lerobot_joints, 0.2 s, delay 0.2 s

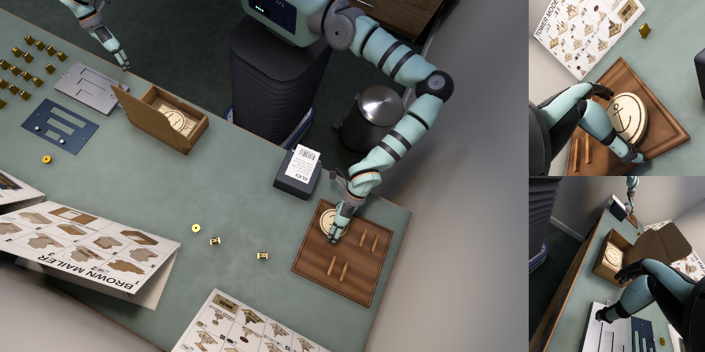R joints 57 77 -33 94 140 -89 -25, 517 -296 129, 0 0 -100, 22 98 0, 62, tips 12 2 105, 17 77 106, 3 76 105. L joints 33 100 -45 96 77 -38 59, 505 542 25, 2 0 -100, -95 -32 -2, 81, tips 13 18 98, 17 -97 99, 4 -98 100. Torso joints 175. Base. Camera 860 437 1022, -32 -15 -93, -59 80 8
{"right_j1.pos": 56.9, "right_j2.pos": 77.0, "right_j3.pos": -33.0, "right_j4.pos": 94.1, "right_j5.pos": 139.9, "right_j6.pos": -89.4, "right_j7.pos": -25.0, "right_grip.pos": 76, "right_thumb_x.pos": 12.5, "right_thumb_y.pos": 2.2, "right_thumb_z.pos": 105.0, "right_index_x.pos": 17.5, "right_index_y.pos": 76.6, "right_index_z.pos": 105.5, "right_middle_x.pos": 3.4, "right_middle_y.pos": 76.1, "right_middle_z.pos": 105.4, "left_j1.pos": 32.8, "left_j2.pos": 100.0, "left_j3.pos": -45.0, "left_j4.pos": 96.5, "left_j5.pos": 76.6, "left_j6.pos": -37.6, "left_j7.pos": 58.6, "left_grip.pos": 100, "left_thumb_x.pos": 12.7, "left_thumb_y.pos": 18.4, "left_thumb_z.pos": 98.5, "left_index_x.pos": 17.5, "left_index_y.pos": -96.9, "left_index_z.pos": 99.0, "left_middle_x.pos": 3.5, "left_middle_y.pos": -98.4, "left_middle_z.pos": 100.4, "t1.pos": 175.4, "forward.pos": 0.0, "left.pos": 0.0, "turn_left.pos": 0.0}

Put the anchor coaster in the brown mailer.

{"right_j1.pos": 56.9, "right_j2.pos": 77.0, "right_j3.pos": -33.0, "right_j4.pos": 94.1, "right_j5.pos": 139.9, "right_j6.pos": -89.4, "right_j7.pos": -25.0, "right_grip.pos": 76, "right_thumb_x.pos": 12.4, "right_thumb_y.pos": 2.2, "right_thumb_z.pos": 105.0, "right_index_x.pos": 17.5, "right_index_y.pos": 76.8, "right_index_z.pos": 105.5, "right_middle_x.pos": 3.4, "right_middle_y.pos": 76.0, "right_middle_z.pos": 105.4, "left_j1.pos": 32.6, "left_j2.pos": 99.5, "left_j3.pos": -45.1, "left_j4.pos": 96.3, "left_j5.pos": 75.7, "left_j6.pos": -37.5, "left_j7.pos": 59.1, "left_grip.pos": 100, "left_thumb_x.pos": 12.7, "left_thumb_y.pos": 14.5, "left_thumb_z.pos": 101.5, "left_index_x.pos": 17.5, "left_index_y.pos": -93.9, "left_index_z.pos": 101.0, "left_middle_x.pos": 3.5, "left_middle_y.pos": -92.4, "left_middle_z.pos": 103.4, "t1.pos": 175.4, "forward.pos": 0.1, "left.pos": 0.1, "turn_left.pos": 0.0}
